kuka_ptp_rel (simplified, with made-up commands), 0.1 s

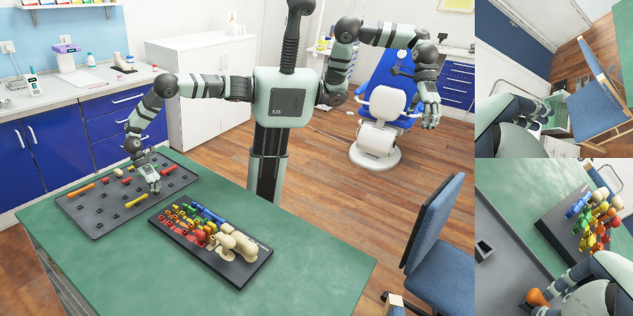R joints 119 59 -42 77 -60 -30 -84, 319 -535 30, 0 -1 -100, 68 73 -1, 1, tips 13 29 104, 14 47 106, 5 37 60, -8 34 53. L joints 158 -16 -69 106 -70 -25 1, 436 351 429, 0 0 -100, -100 0 0, 81, tips 13 10 103, 18 -89 104, 3 -89 105, -11 -90 102. Torso joints 829. Base. Camera 1260 -281 796, -84 7 -54, 5 100 5

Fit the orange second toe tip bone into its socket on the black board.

R: GRIP(0.0)
R: SET_thumb({thumb_x -0.1, thumb_y -1.0, thumb_z 0.7})
